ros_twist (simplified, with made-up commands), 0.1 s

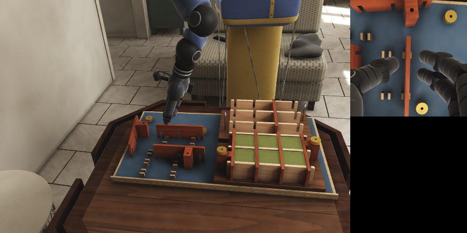R 872 -356 871, -7 -33 -94, -100 7 5, 28, tips 0 -26 176, 15 24 178, -15 25 178. Camera 1770 -150 1493, -81 -17 -57, -14 99 -8

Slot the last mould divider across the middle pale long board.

twist: {linear: {x: 0.001, y: 0.002, z: 0.000}, angular: {x: 0.00, y: 0.00, z: 0.00}}
gripper: {position: 0.028}
thumb: {thumb_x: 0.000, thumb_y: 0.000, thumb_z: 0.000}
index: {index_x: 0.000, index_y: 0.000, index_z: 0.000}
middle: {middle_x: 0.000, middle_y: 0.000, middle_z: 0.000}
